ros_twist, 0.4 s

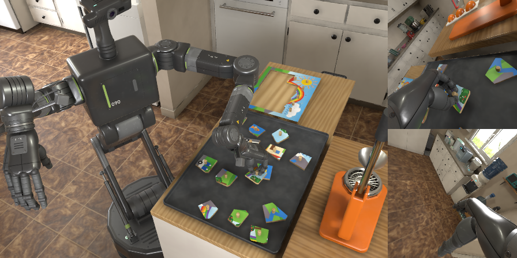R 531 -352 459, 0 0 -100, 92 -39 0, 96, tips 15 -12 123, 21 106 124, 4 106 125, -13 107 122, -28 104 102. L 533 281 74, 0 0 -100, -34 -94 -1, 4, tips 15 -37 125, 24 -57 125, 6 -55 125, -10 -40 60, -21 -40 54. Base. Camera 1195 -278 1102, -66 32 -68, 51 86 -8

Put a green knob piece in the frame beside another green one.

right_twist: {linear: {x: -0.001, y: 0.004, z: 0.001}, angular: {x: 0.00, y: 0.00, z: 0.00}}
right_gripper: {position: 0.096}
right_thumb: {thumb_x: 0.000, thumb_y: 0.000, thumb_z: 0.000}
right_index: {index_x: 0.000, index_y: 0.000, index_z: 0.000}
right_middle: {middle_x: 0.000, middle_y: 0.000, middle_z: 0.000}
right_ring: {ring_x: 0.000, ring_y: 0.000, ring_z: 0.000}
right_little: {little_x: 0.000, little_y: 0.000, little_z: 0.000}
left_twist: {linear: {x: -0.174, y: 0.236, z: 0.001}, angular: {x: 0.00, y: -0.01, z: -0.56}}
left_gripper: {position: 0.000}
left_thumb: {thumb_x: 0.002, thumb_y: -0.005, thumb_z: -0.004}
left_index: {index_x: 0.001, index_y: 0.003, index_z: 0.002}
left_middle: {middle_x: 0.000, middle_y: 0.000, middle_z: 0.000}
left_ring: {ring_x: -0.002, ring_y: -0.004, ring_z: -0.001}
left_little: {little_x: -0.001, little_y: -0.003, little_z: -0.004}
cmd_vel: {linear: {x: 0.000, y: 0.000}, angular: {z: 0.000}}
